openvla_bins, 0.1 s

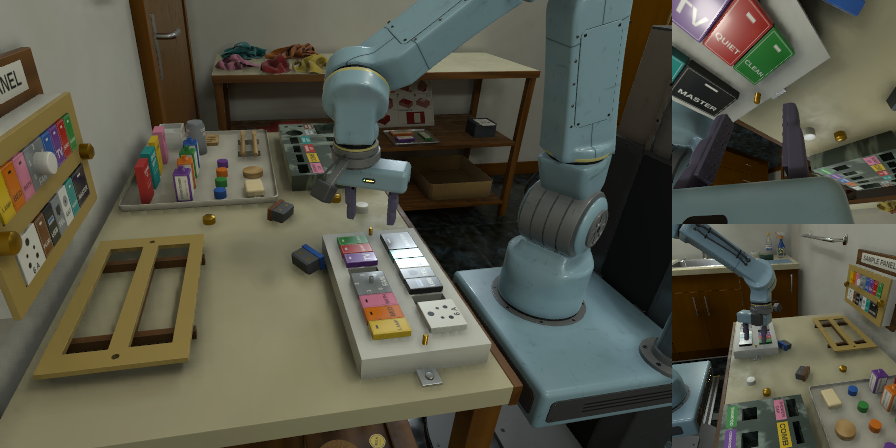R 30 -21 699, 2 81 59, -96 -15 24, 51. Camera 388, 2 -87 -48

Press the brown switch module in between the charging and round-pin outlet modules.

119 123 136 133 153 138 180
